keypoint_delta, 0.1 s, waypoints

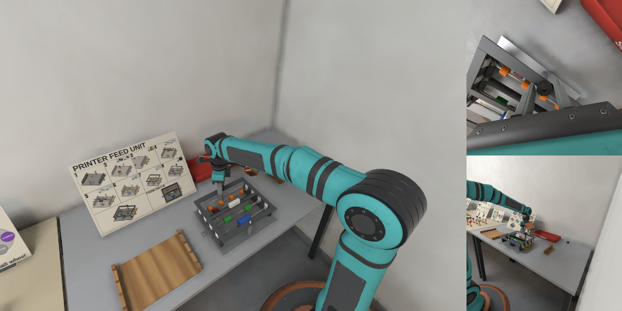R -64 707 688, 0 100 0, 7 0 100, 35. Camera 793, -1 61 79, 100 1 0

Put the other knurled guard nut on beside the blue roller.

R500491500500501500500501500
